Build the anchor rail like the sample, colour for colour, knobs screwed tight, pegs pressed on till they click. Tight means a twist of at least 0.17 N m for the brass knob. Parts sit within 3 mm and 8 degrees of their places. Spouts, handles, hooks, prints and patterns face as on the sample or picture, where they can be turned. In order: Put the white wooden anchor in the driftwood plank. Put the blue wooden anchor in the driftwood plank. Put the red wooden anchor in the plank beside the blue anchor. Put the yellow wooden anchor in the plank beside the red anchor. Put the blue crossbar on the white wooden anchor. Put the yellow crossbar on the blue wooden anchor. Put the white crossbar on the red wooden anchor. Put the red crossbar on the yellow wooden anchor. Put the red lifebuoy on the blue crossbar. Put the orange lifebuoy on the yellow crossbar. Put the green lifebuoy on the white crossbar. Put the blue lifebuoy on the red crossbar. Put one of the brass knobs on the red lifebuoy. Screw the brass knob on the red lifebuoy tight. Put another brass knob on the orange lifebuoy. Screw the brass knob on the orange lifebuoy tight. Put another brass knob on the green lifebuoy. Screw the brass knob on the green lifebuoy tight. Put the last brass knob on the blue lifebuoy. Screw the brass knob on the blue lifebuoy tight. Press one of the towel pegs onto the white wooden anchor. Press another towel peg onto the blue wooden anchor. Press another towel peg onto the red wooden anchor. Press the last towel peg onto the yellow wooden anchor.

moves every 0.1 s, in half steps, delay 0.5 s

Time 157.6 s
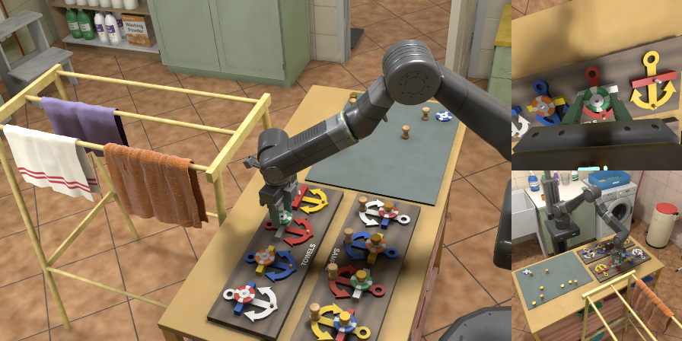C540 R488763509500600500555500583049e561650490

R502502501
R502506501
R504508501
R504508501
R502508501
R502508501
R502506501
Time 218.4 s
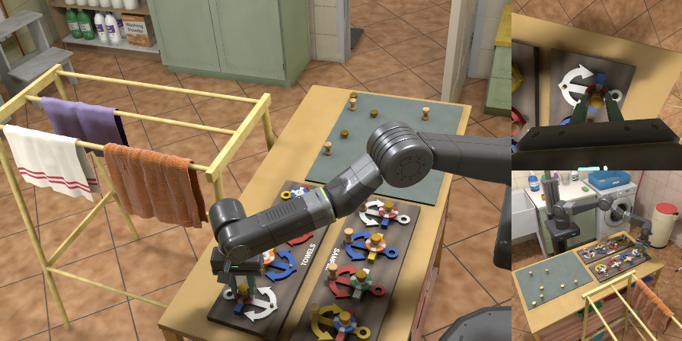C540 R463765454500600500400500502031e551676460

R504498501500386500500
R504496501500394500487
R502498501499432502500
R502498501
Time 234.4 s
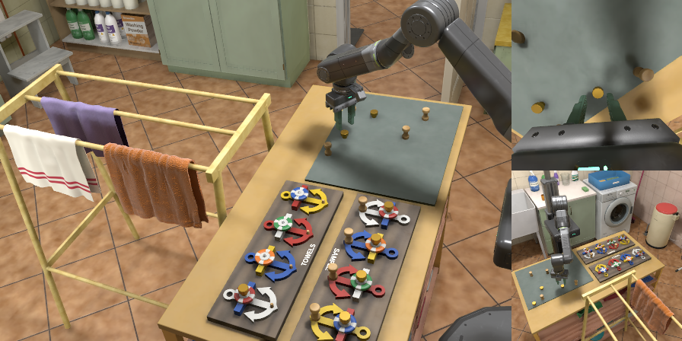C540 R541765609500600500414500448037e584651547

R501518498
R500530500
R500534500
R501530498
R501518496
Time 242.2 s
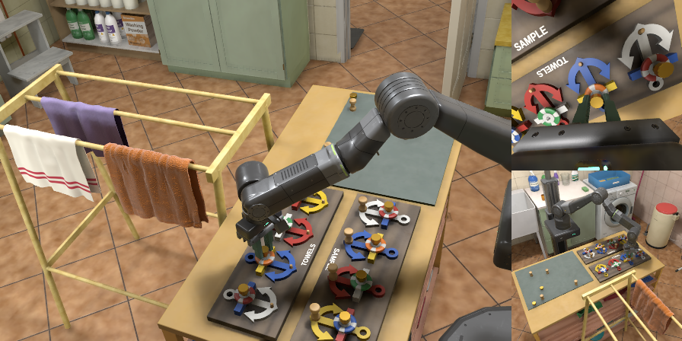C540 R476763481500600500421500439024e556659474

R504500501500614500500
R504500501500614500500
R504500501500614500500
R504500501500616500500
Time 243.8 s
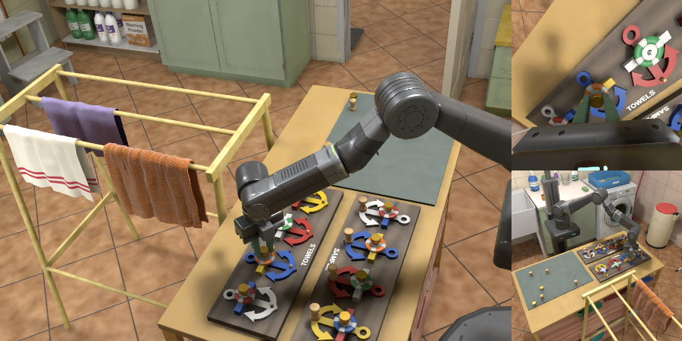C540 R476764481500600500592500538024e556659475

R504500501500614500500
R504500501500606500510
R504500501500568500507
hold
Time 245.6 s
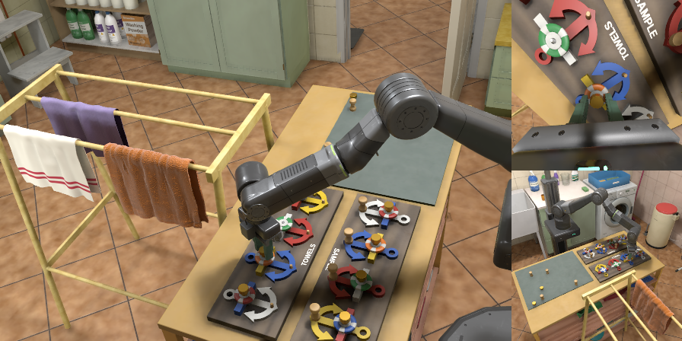C540 R476764481500600500566500425031e556659475

R504498501500386500500
R504498501500386500500
R502498501500386500500
R502498501500386500500
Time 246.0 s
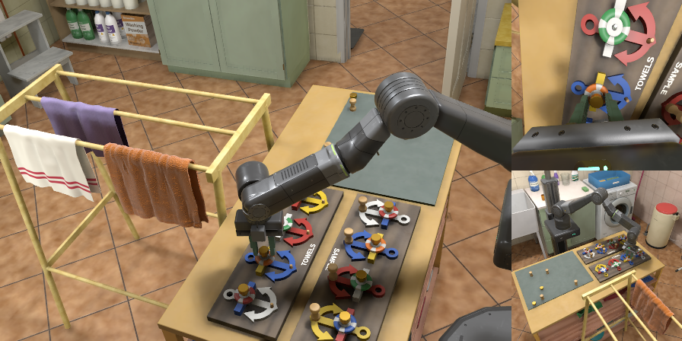C540 R476764481500600500600500501031e556659475

R502498501500386500500
R502498501500386500500
R504498501500386500500
R504498501500386500500
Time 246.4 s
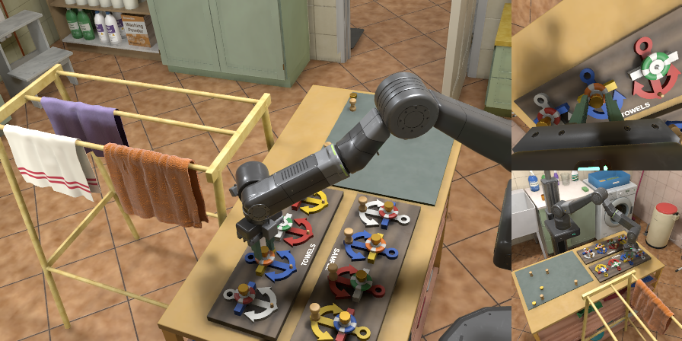C540 R476764481500600500565500576031e556659475

R502498501500386500500
R502498501500386500500
R502498501500386500500
R502496501500386500500
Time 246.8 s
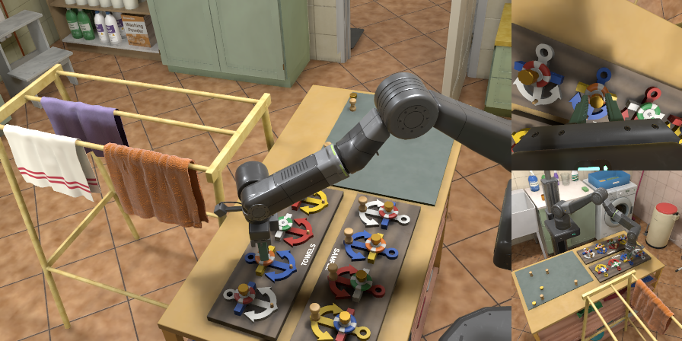C540 R476764481500600500486500599031e556659475

R502498501500386500500
R504498501499386502500
R504498501499386502500
R502496501500386500500
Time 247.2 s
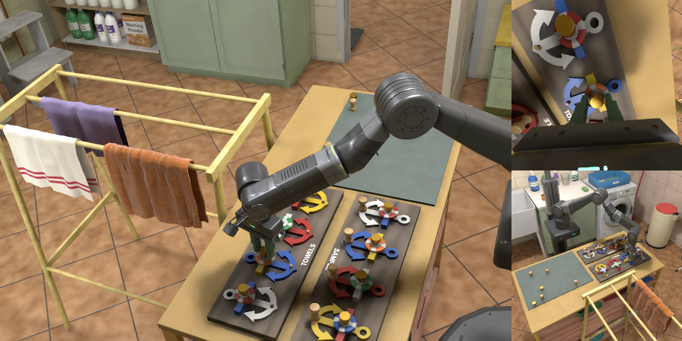C540 R476764481500600500417500555031e556659475

R502498501500386500500
R502498501500386500500
R504498501500386500500
R504498501500394500488
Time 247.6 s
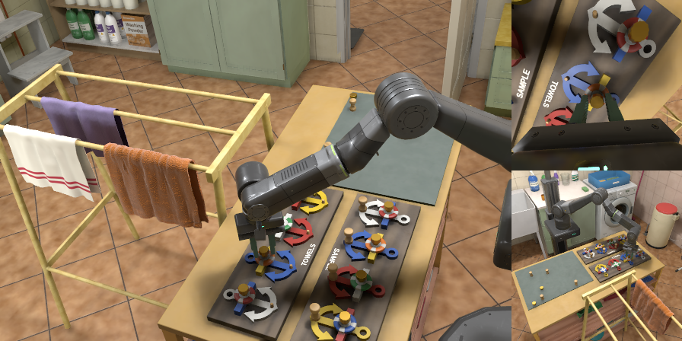C540 R476764481500600500404500474031e556659475

R502498501500432500500
R502498501
hold
hold
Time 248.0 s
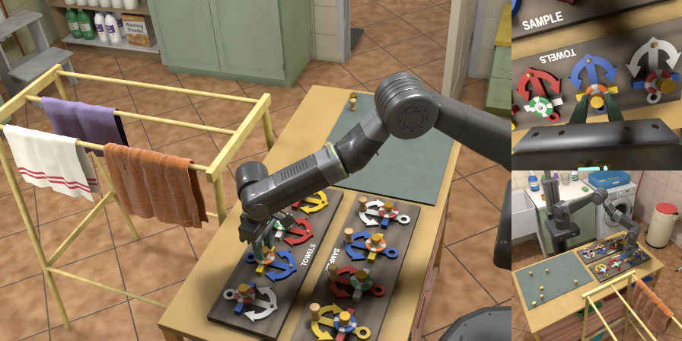C540 R476764481500600500456500410031e556659475

hold
hold
hold
R502498501499546502500
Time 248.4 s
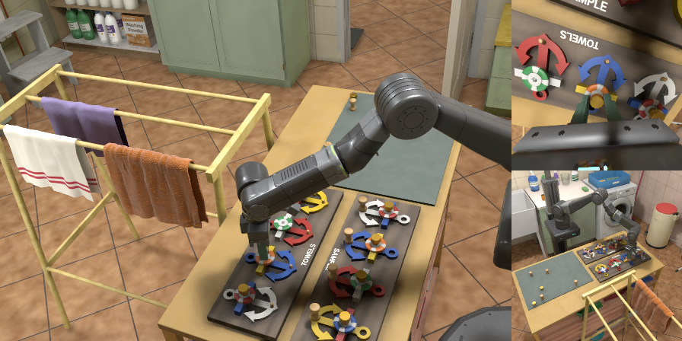C540 R476764481500600500495500400024e556659474

R502498501499594502500
R504498501500612500500
R504498501500614500500
R504498501500614500500
R504498501500614500500
R504498501500614500500
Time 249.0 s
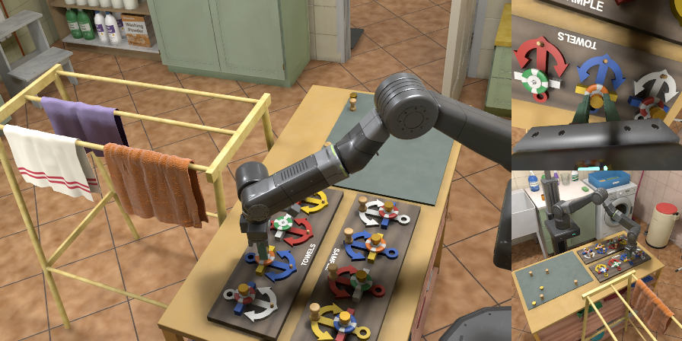C540 R476764481500600500482500402024e556659475

R504498501500614500500
R504498501500614500500
R504498501500614500500
R504498501500614500500
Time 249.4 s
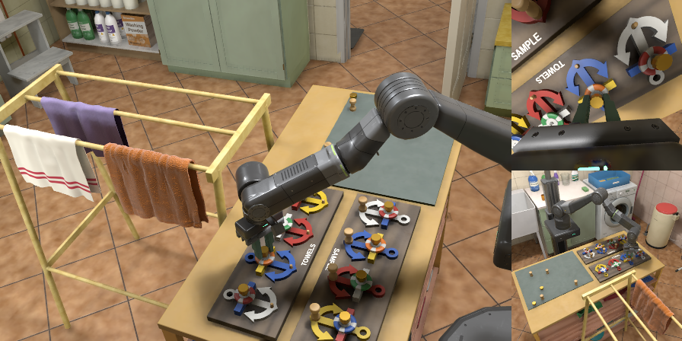C540 R476764481500600500415500448024e556659475

R504498501500614500500
R504498501500614500500
R504498501500614500500
R504498501500614500500
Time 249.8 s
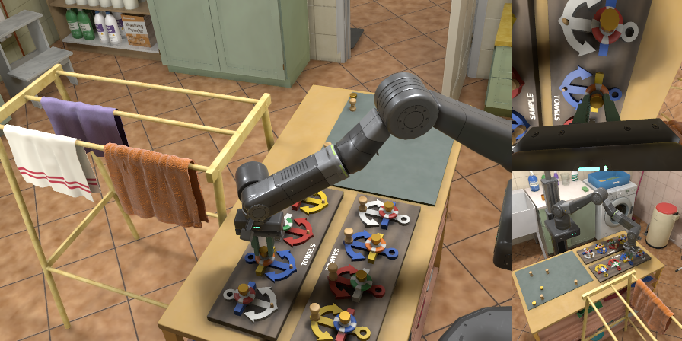C540 R476764481500600500405500530024e556659474

R504498501500614500500
R504498501500614500500
R504498501500614500500
R504498501500614500500
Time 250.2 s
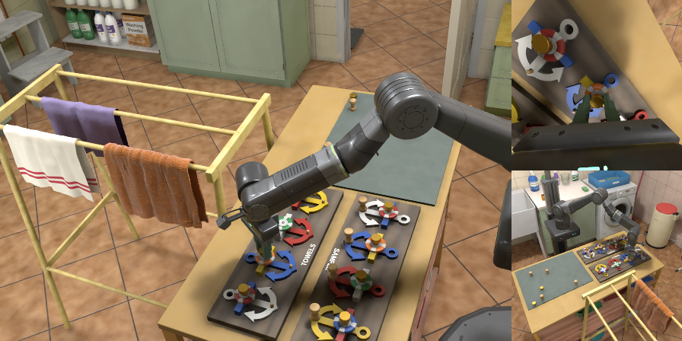C540 R476764481500600500459500591024e556659475

R504498501500614500500
R504498501500614500500
R504498501500614500500
R504498501500614500500
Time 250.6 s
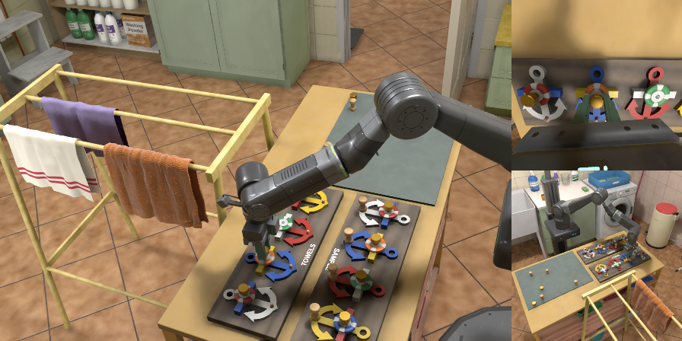C540 R476764481500600500542500591024e556659475

R504498501500616500500
R504498501500616500500
R504498501500614500500
R504498501500614500500
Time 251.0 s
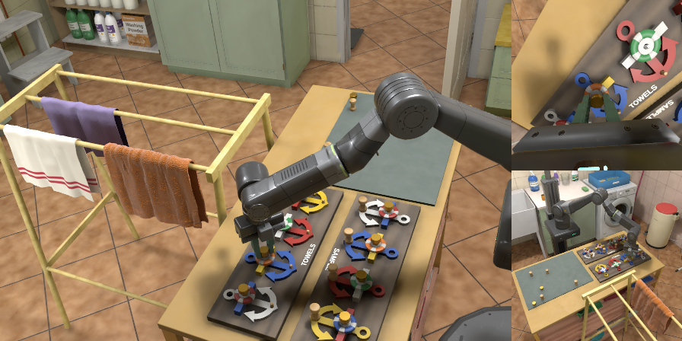C540 R476764481500600500596500529024e556659475

R504498501500606500510
R504498501500566500507
R504498501500524500500
hold
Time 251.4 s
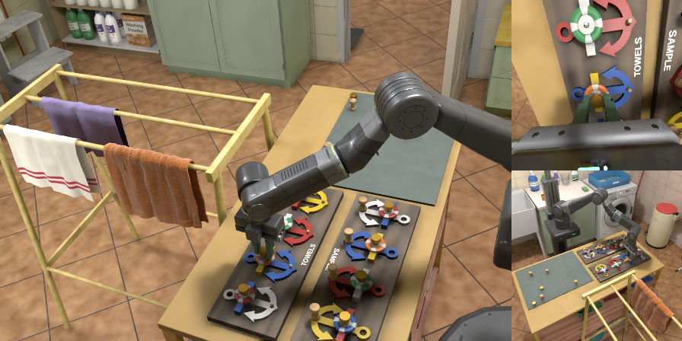C540 R476764481500600500584500446024e556659475

hold
hold
hold
hold
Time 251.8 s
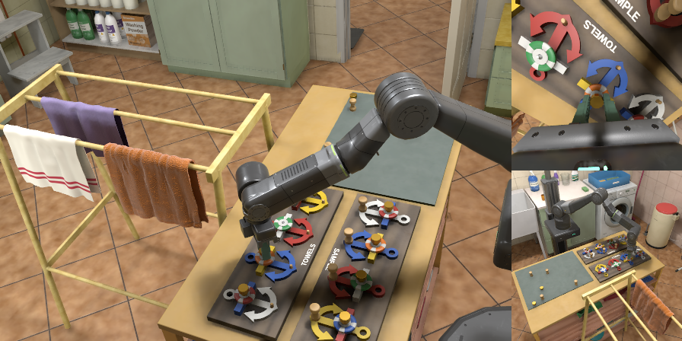C540 R476764481500600500530500405024e556659475

R502498501500452500500
R502498501500406500500
R502498501500388500500
R502496501500386500500
R502496501500386500500
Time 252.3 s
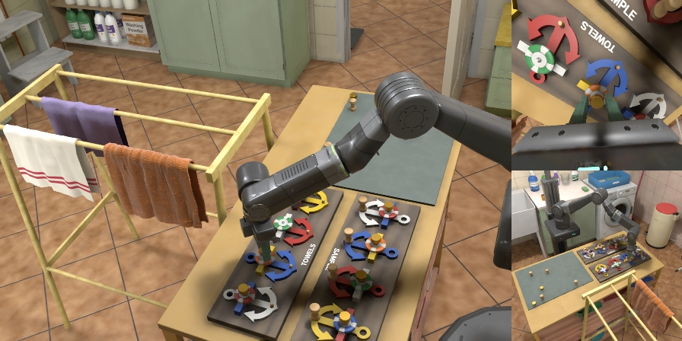C540 R476764481500600500528500404031e556659475

R502498501500386500500
R502498501500386500500
R502498501500386500500
R502498501500386500500
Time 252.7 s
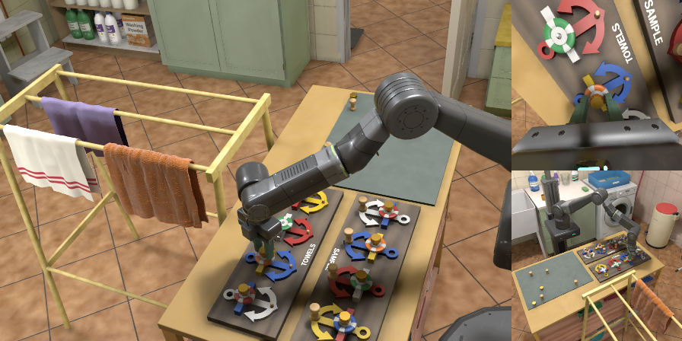C540 R476764481500600500574500433031e556659475

R504498501500386500500
R504498501500386500500
R502498501500386500500
R502498501500386500500
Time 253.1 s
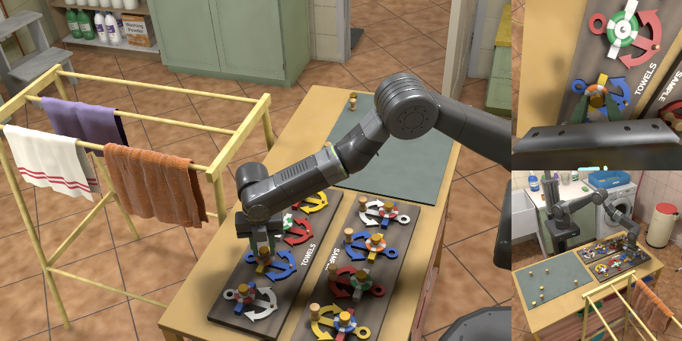C540 R476764481500600500599500511031e556659474

R502498501500386500500
R504496501500386500500
R504498501500386500500
R502498501500386500500
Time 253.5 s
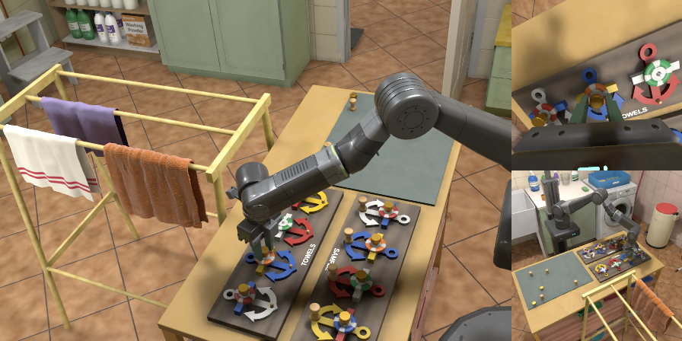C540 R476764481500600500557500582031e556659474

R502498501500386500500
R502498501500386500500
R504498501500386500500
R504498501500386500500
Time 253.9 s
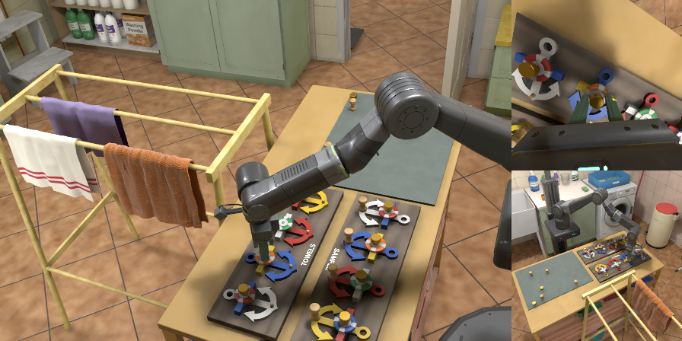C540 R476764481500600500476500597031e556659474

R502498501500386500500
R502498501500386500500
R502498501500386500500
R502496501500386500500
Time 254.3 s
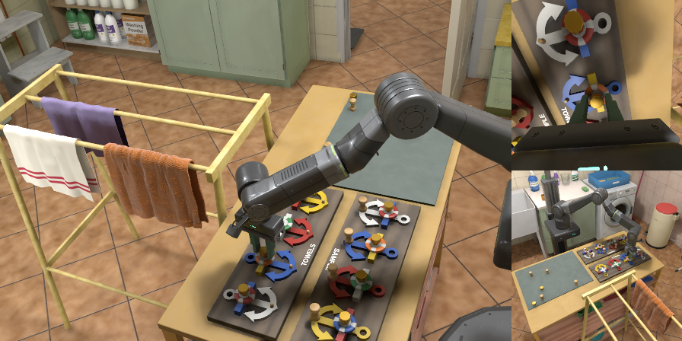C540 R476764481500600500411500546031e556659475

R503498499499386502500
R504498500499386502500
R504498501500394500484
R502498501500434500500
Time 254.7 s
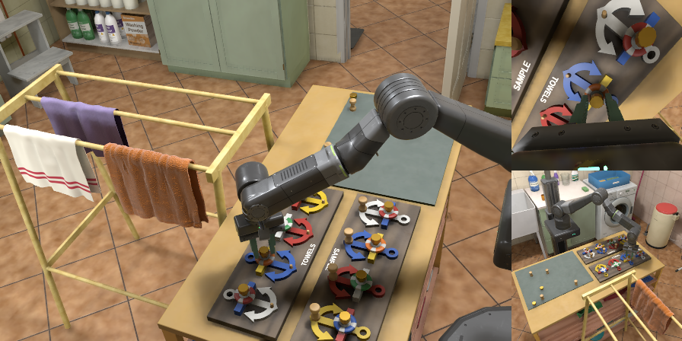C540 R476764481500600500407500463031e556659475

R502498501500476500500
hold
hold
hold
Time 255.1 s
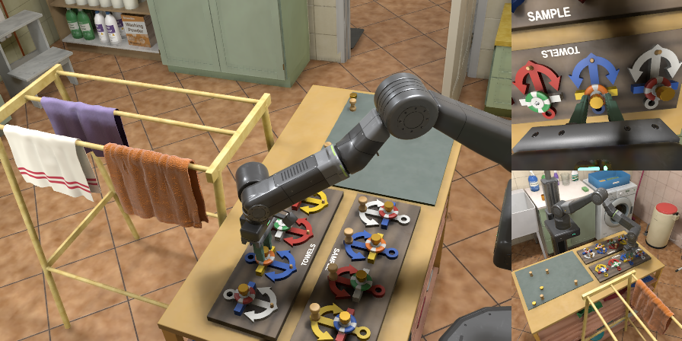C540 R476764481500600500466500406031e556659474

R502496501500546500500
R502496501500594500500
R502496501500614500500
R502496501500614500500
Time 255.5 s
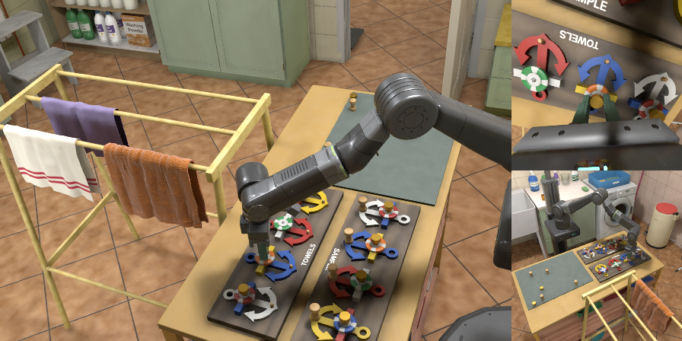C540 R476764481500600500495500400024e556659474

R502496501500614500500
R502496501500614500500
R502498501500614500500
R502498501500614500500
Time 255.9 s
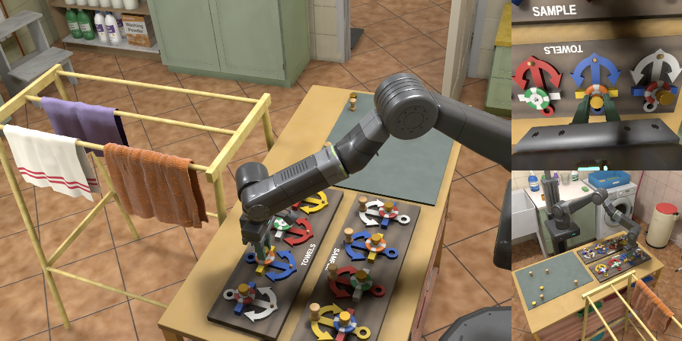C540 R476764481500600500453500412024e556659474

R502496501500614500500
R502496501500614500500
R502496501500614500500
R502496501500614500500
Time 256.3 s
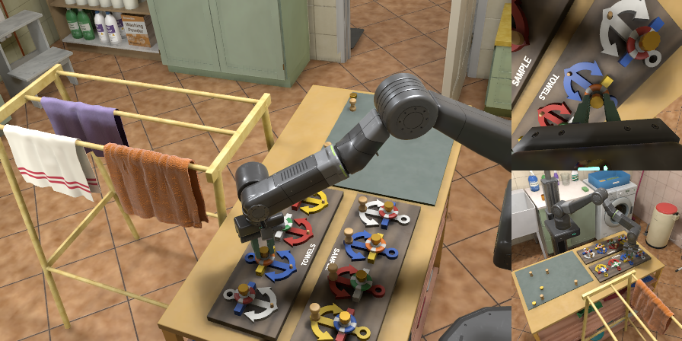C540 R476764481500600500403500478024e556659475

R502498501500614500500
R502498501500614500500
R502496501500614500500
R502496501500614500500
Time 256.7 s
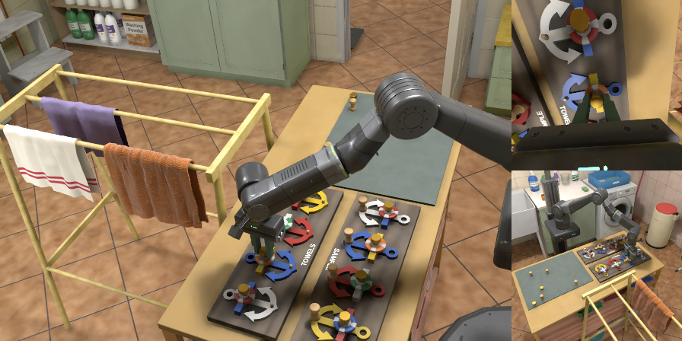C540 R476764481500600500419500558024e556659475

R502496501500614500500
R502496501500614500500
R502498501500614500500
R502498501500614500500
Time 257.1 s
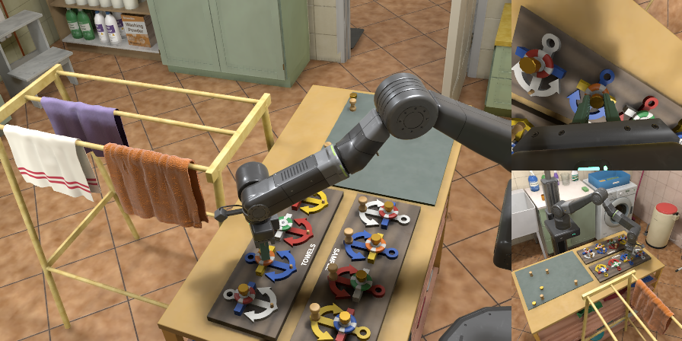C540 R476764481500600500490500600024e556659475

R502496501500614500500
R502496501500614500500
R502496501500614500500
R502496501500614500500
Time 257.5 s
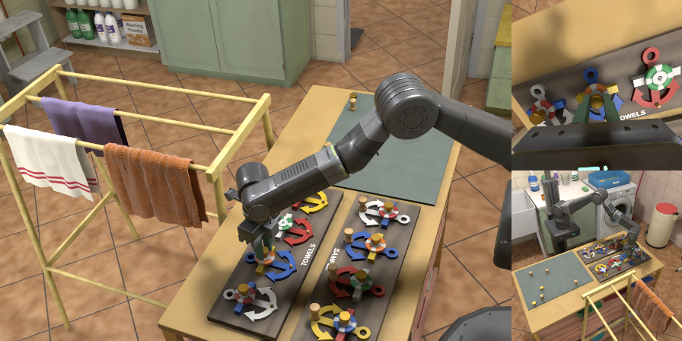C540 R476764481500600500568500573024e556659475

R502498501500614500500
R502498501500614500500
R502496501500614500500
R502496501500606500510
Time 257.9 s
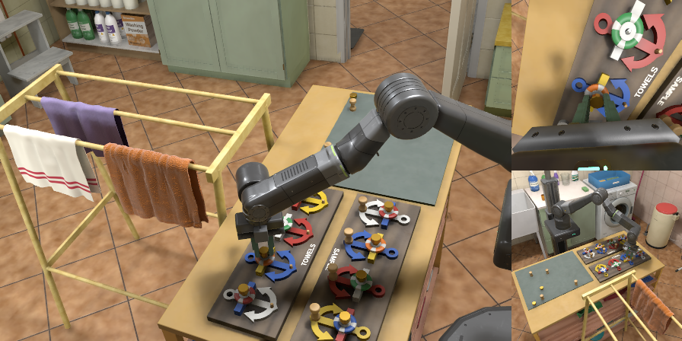C540 R476764481500600500600500497024e556659474

R502496501500568500507
hold
hold
R504498501500500500500
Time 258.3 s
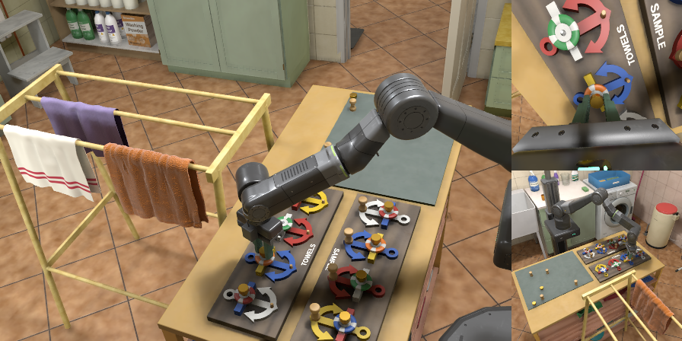C540 R476764481500600500564500423024e556659474

hold
hold
hold
R502498501500452500500
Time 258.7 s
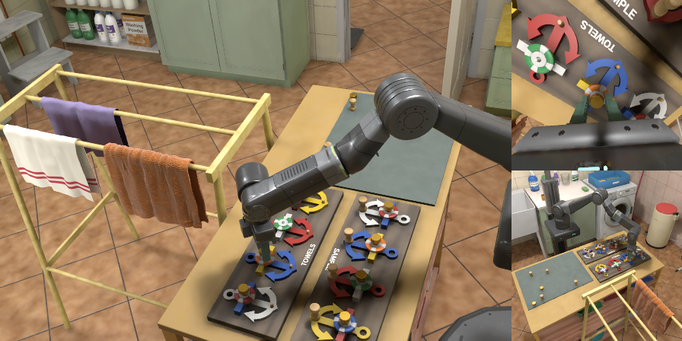C540 R476764481500600500528500404034e556659474

R502498501500406500500
R502498501500388500500
R504498501500386500500
R504498501500386500500
R502496501498386499500
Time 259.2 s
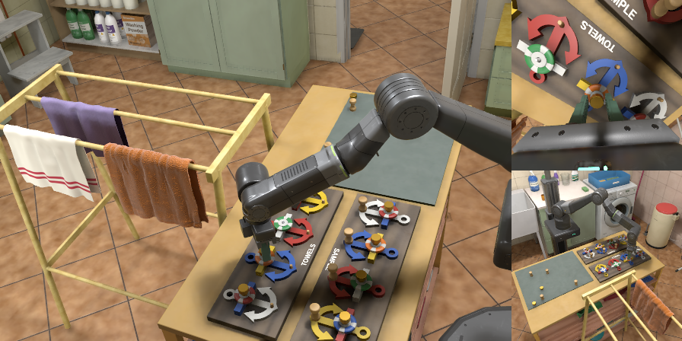C540 R476764481500600500528500404031e556659474

R502498501498386499500
R502498501500386500500
R504498501500386500500
R503496499500386500500
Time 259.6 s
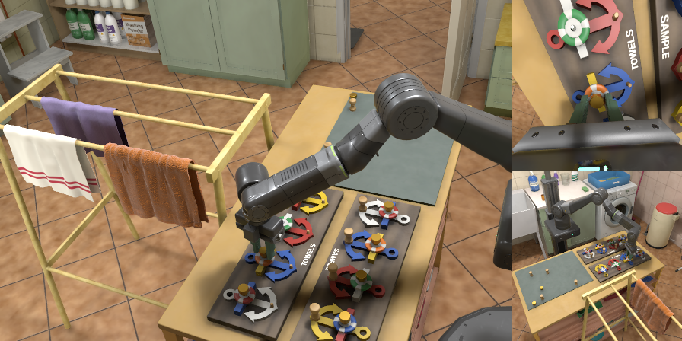C540 R476764481500600500587500450031e556659474

R502498501500386500500
R502498501500386500500
R504498501500386500500
R504498501500386500500
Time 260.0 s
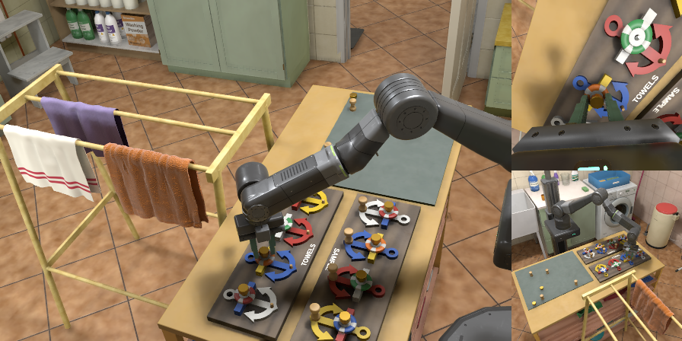C540 R476764481500600500595500532031e556659475

R502498501500386500500
R502498501500386500500
R502498501500386500500
R504498501500386500500
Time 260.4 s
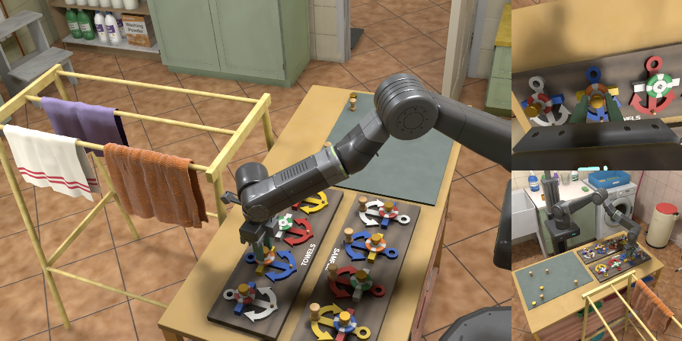C540 R476764481500600500539500592031e556659474

R504498501500386500500
R502496501500386500500
R502498501500386500500
R502498501500386500500
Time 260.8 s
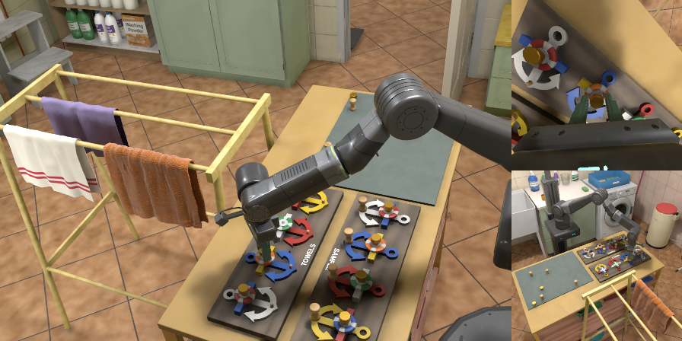C540 R476764481500600500456500590031e556659474

R502498501500386500500
R502498501500386500500
R504498501500386500500
R504498501498386499500
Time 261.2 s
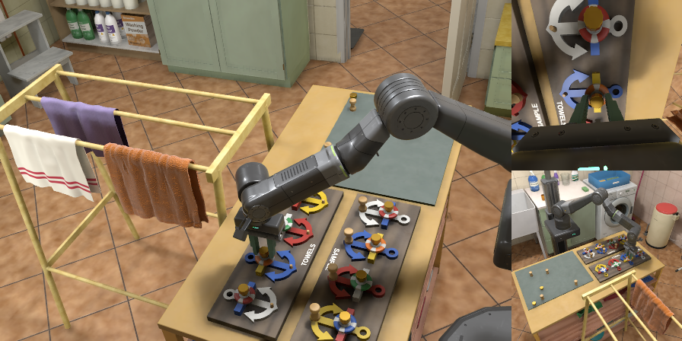C540 R476764481500600500404500526031e556659474

R502496501498386499500
R502498501499394502484
R502498501499432502500
hold
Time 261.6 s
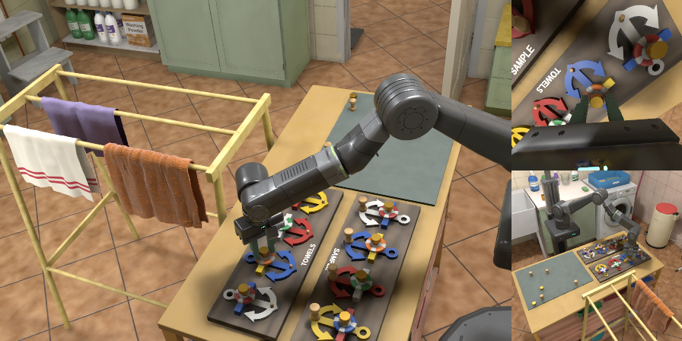C540 R476764481500600500417500445031e556659474

R504498501500496500500
hold
hold
hold
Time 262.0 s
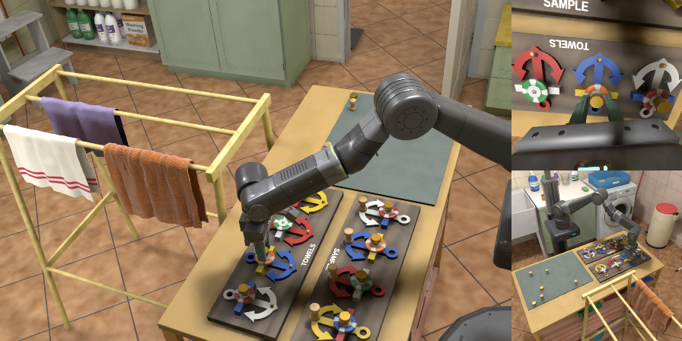C540 R476764481500600500484500401031e556659475

hold
R504498501500548500500
R504498501500594500500
R504498501500612500500
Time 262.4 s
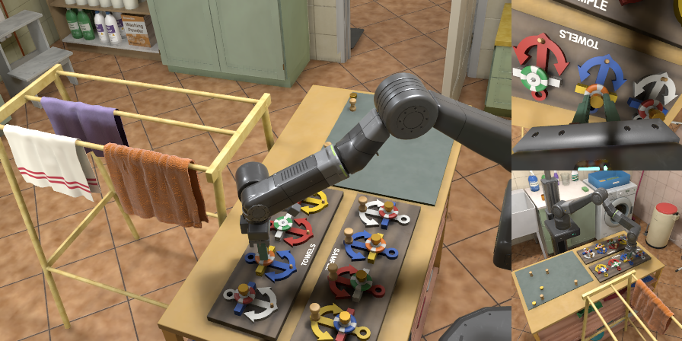C540 R476764481500600500496500400024e556659475

R502498501500614500500
R502498501500614500500
R502498501500614500500
R502498501500614500500
R502498501500614500500
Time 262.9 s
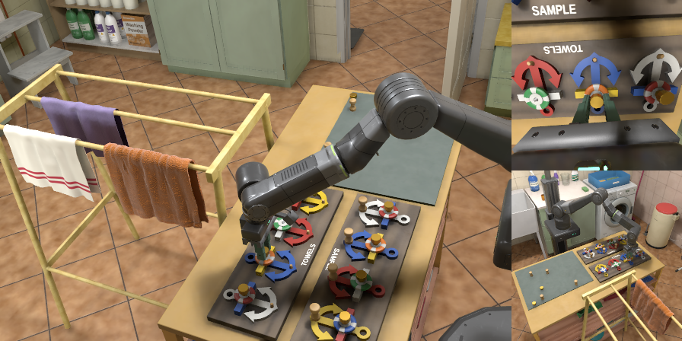C540 R476764481500600500453500412024e556659475

R502498501500614500500
R502498501500614500500
R502498501500614500500
R502498501500614500500
